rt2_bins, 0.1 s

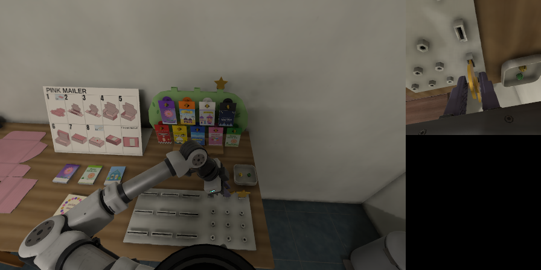R 571 -74 822, -2 -50 -86, 100 -2 -1, 20. Base. Camera 252 2 1402, 72 2 -69, 3 -100 0

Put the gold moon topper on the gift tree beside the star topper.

0 128 128 125 128 128 128 210 128 128 128
